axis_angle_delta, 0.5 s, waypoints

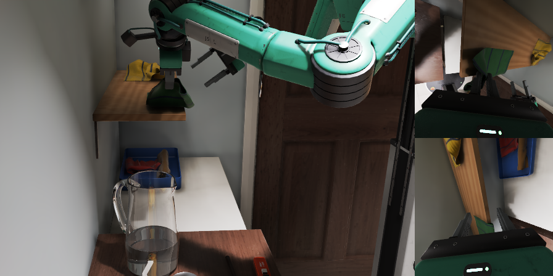R 514 -180 398, 80 0 -60, -60 0 -80, 60. L 617 93 425, 1 -58 -82, 1 -82 58, 12. Base. Camera 639 1175 618, -10 -95 -30, -99 10 2

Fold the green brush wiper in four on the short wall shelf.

right position: 0.0 0.0 0.0
left position: 0.1 -4.2 2.1; rotation: 1.00 0.01 0.00 17.9; gripper: 0.9
base: 0.0 0.0 0.0
